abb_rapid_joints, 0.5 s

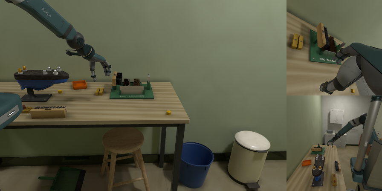R joints -58 23 110 5 -9, 364 496 178, 13 3 -99, 43 90 9, 71, tips 15 4 124, 21 90 126, 4 90 126. Torso joints 588. Base. Camera 733 -479 522, -13 91 -40, 99 16 2
MoveAbsJ [-57.5,22.7,110.1,5.0,-8.5], vmax, fine, tool0;
g_MoveTo 71.3;
Set_thumb [15.2,3.5,124.4];
Set_index [20.8,89.7,125.6];
Set_middle [3.6,89.8,125.5];
Set_torso [587.6];
Set_base [0.0,0.0,0.0];

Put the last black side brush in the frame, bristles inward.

MoveAbsJ [-54.7,17.3,125.2,-3.3,-32.0], vmax, fine, tool0;
g_MoveTo 71.7;
Set_thumb [15.2,3.2,124.4];
Set_index [20.8,89.9,125.6];
Set_middle [3.6,90.0,125.5];
